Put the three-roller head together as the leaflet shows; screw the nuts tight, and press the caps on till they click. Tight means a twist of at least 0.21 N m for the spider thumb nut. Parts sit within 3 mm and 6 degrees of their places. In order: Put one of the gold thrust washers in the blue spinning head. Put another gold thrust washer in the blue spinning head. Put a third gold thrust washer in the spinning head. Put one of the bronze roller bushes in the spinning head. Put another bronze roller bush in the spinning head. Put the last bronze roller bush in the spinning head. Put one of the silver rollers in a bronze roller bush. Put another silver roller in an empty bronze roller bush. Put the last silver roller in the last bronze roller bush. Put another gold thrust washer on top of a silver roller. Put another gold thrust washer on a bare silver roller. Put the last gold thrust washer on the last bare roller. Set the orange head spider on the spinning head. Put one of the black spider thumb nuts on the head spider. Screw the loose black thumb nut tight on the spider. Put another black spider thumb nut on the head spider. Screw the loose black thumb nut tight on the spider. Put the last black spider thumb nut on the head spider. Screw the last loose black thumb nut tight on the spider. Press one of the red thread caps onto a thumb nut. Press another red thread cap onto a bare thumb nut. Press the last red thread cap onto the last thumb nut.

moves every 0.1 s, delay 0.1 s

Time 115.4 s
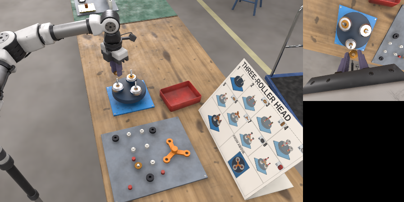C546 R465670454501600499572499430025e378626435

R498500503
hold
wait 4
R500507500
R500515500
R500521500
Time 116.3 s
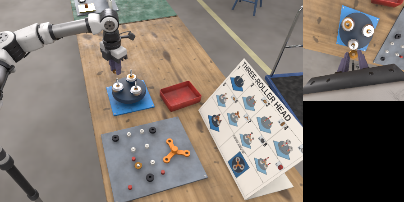C546 R464671455500600500572500430025e377626435

R500521500
R500518500
R500515500
R500515500
R500517500
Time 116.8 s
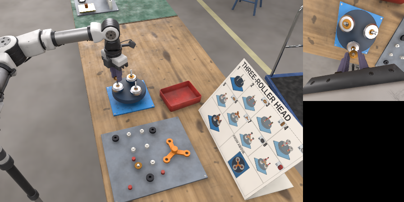C546 R464680455500600500572500430025e377631435

R500518500
R500517501
R500514500
R500511500
R500506500
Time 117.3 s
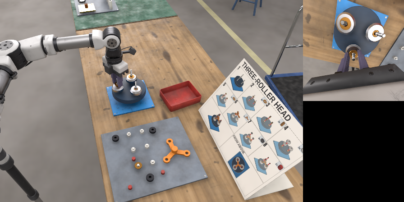C546 R464689456500600500572499430025e376635435

hold
R500500500
hold
hold
R500500500500500500514
R500500500500500500512
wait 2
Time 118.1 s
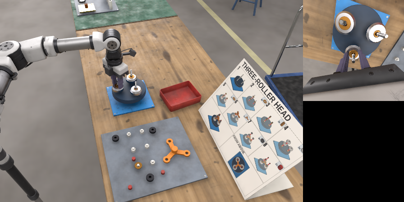C546 R464690456500600500572500430037e376636435

hold
hold
R500495500
R500486500
R501472497
R502460491500499500500
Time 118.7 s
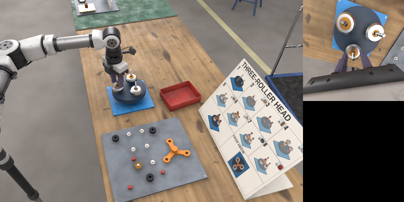C546 R464687456501600500572500430037e376634435

R506460479500498500500
R511473462500496501500
R515491450499496501500
R516505445499495500500
R516514445500494500500
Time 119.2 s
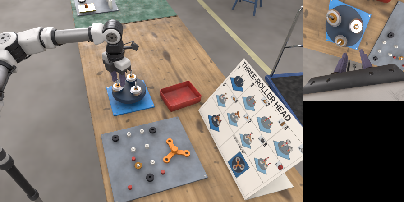C546 R469674439500600500575500434037e379626435

R516518445500492500500
R516520445499491500500
R516521446499491500500
R516522447500491500500
R516522447500490500500
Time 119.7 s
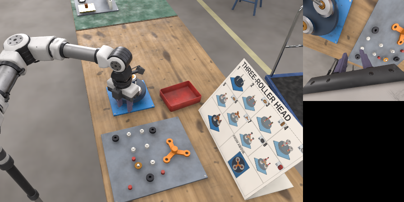C546 R477683412499600500584500445037e388628435

R515521447499491500500
R515521446499492499500
R516521446500493499500
R516521446500494500500
R515519450500495500500e539511489
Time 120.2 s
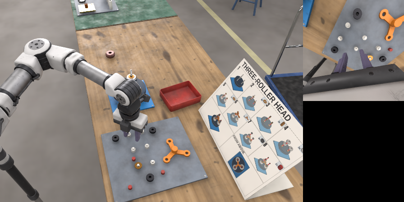C546 R484694385500600500591500458037e405631433

R513518456500496500500
R510514465499497499500
R507510475499498500500
R504505486
R502502494
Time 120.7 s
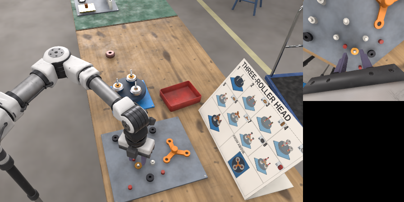C546 R489701367499600500593501464037e421636427

hold
hold
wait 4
R500507501
R500514501
R500517501
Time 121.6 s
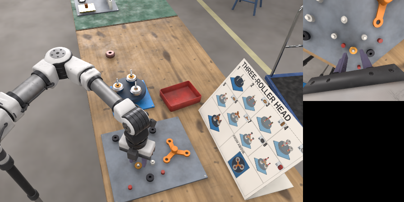C546 R489702366499600500593501463037e422636426

R500513500
R500507500
R500503500
hold
R500500500500500499479
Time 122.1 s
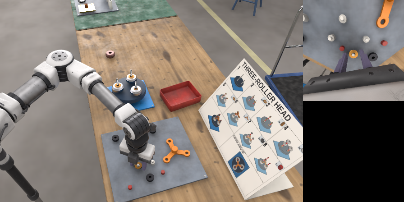C546 R489708367499600499593501464037e422639426

hold
hold
R500500500
hold
hold
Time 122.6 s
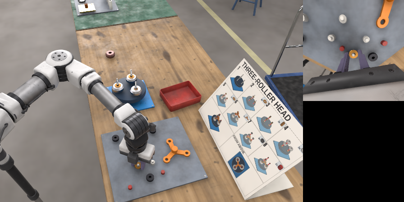C546 R489708367500600499593500464027e422639427

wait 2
R500494500
R500486500
R500474502
R499465506
R498462520
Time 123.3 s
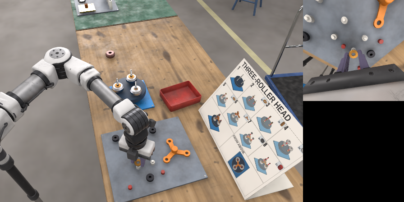C546 R489701367500600500593500464027e422636427

R497464534
R497471546
R497478550e473495509
R497483553
R497484553
